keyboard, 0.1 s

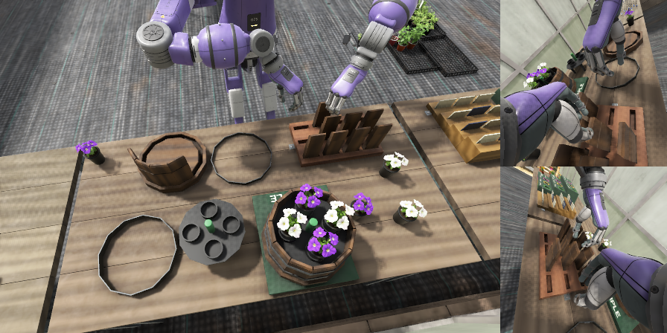R 115 637 642, 0 100 1, 87 0 -50, 26, tips 15 26 125, 21 67 126, 4 67 126, -13 68 122. L 269 637 620, 1 100 0, 66 -1 75, 26, tips 15 -26 125, 21 -67 125, 4 -67 125, -12 -68 122. Base. Camera 838, -2 86 51, 100 3 0

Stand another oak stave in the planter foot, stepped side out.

R> d15 r2 w3 e4 x1 L> d15 r2 w1 q4 x1
